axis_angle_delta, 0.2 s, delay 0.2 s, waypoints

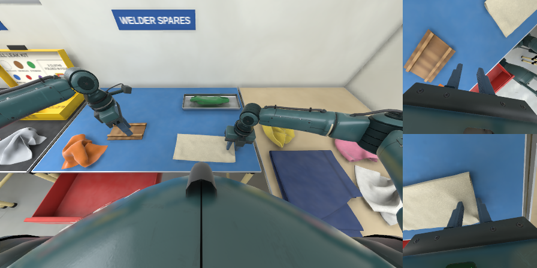R 438 -142 818, 2 11 -99, -7 -99 -11, 30. L 447 288 936, 1 -18 -98, -87 -49 8, 34. Base. Head 0 52. Camera 105 0 1336, 62 0 -78, 0 -100 0

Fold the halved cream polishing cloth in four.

right position: 0.0 0.0 -0.7; rotation: 0.06 -0.47 0.88 0.3
left position: 0.0 -0.1 0.0
base: 0.0 0.0 0.1
head: 0.2 -0.5
